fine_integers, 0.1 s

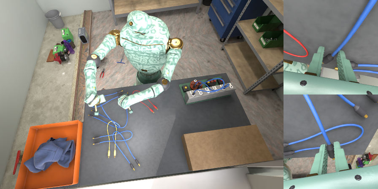R 615 -205 96, -27 -22 -94, 60 -80 1, 14. L 507 -41 16, -48 -23 -85, 44 -90 0, 27. Base. Camera 918 273 1028, -42 -19 -89, -28 96 -7
61528,-20528,9557,28252,9487,-5024,1444,50694,-4052,1645,28319,6517,-8139,2702,0,0,0

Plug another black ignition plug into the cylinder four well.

61534,-20525,9562,28254,9482,-5018,40,49504,-4673,1682,28326,6524,-8144,2702,-5,-5,-1
